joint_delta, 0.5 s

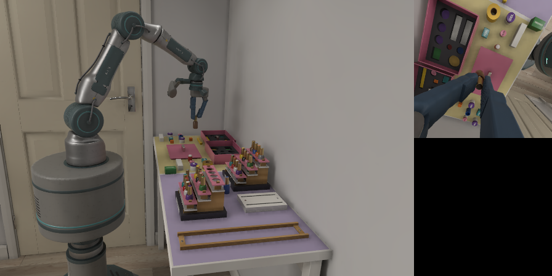R joints -3 23 97 1 61 -71, 564 36 979, -3 2 -100, -96 28 4, 12. Torso joints 100. Base. Camera -228 -1253 1305, 54 80 -28, 83 -55 3

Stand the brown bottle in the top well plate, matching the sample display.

R633441592494472382488 B500500500
